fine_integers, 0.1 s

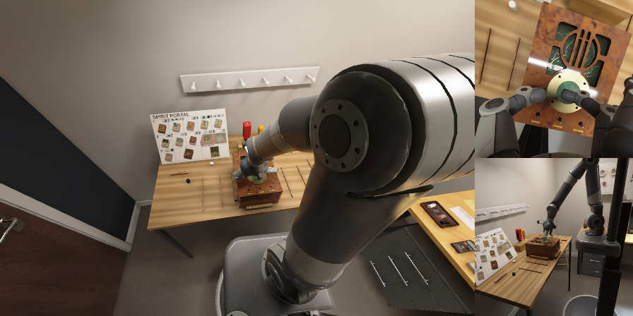R 454 49 166, 30 3 -95, 28 -96 6, 24, tips 0 -25 158, 30 125 157, 0 23 160, -30 122 159. Base. Head -5 50. Camera 16 150 822, 63 -6 -77, -9 -100 0
45385,4862,16553,30570,4501,4727,2411,0,-2473,15769,3034,12452,15654,0,2268,16001,-3034,12214,15932,0,0,0,-926,8811

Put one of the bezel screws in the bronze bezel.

45360,4877,16790,30575,4505,4678,2423,0,-2457,15775,3034,12495,15612,0,2298,16031,-3034,12467,15697,-12,0,2,-943,8807
